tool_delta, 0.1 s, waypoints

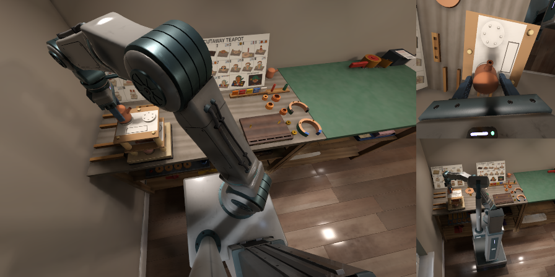R -348 415 372, 0 100 0, 41 0 -91, 63. Base. Camera 1493, 0 86 52, 100 0 0

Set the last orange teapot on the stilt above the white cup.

R500500482 B500500500
